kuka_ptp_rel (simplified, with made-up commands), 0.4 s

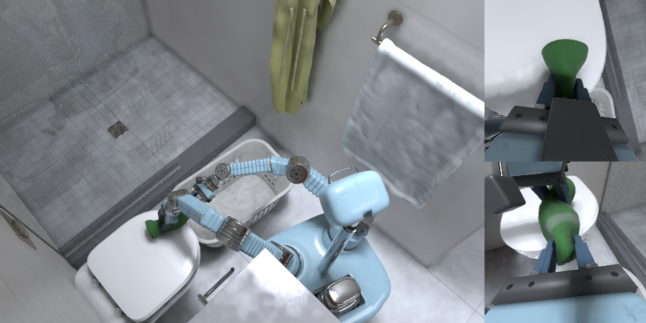R joints -35 74 24 56 28 36 97, 449 434 566, -18 87 -46, 98 20 0, 37. L joints 29 7 -1 104 -49 49 76, 415 567 577, 8 42 -90, 98 -18 0, 38. Torso joints 172. Camera -328 546 2301, 44 -21 -87, -42 -91 0

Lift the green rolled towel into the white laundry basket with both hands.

R: PTP_REL {A1 2.84, A2 -5.33, A3 -1.36, A4 5.91, A5 0.33, A6 -1.13, A7 1.19}
R: GRIP(25.8)
L: PTP_REL {A1 -3.47, A2 1.64, A3 2.42, A4 -3.04, A5 2.15, A6 4.07, A7 2.33}
L: GRIP(33.1)
